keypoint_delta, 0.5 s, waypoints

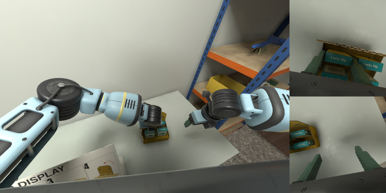R 243 442 273, -3 97 26, 99 -1 16, 80. L 22 549 321, -5 94 33, 99 -1 17, 60. Base. Camera 633, 0 69 72, 100 0 0

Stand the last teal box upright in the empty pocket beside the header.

R499500500501500501501500501 L500491499504500501495500499 B500500500
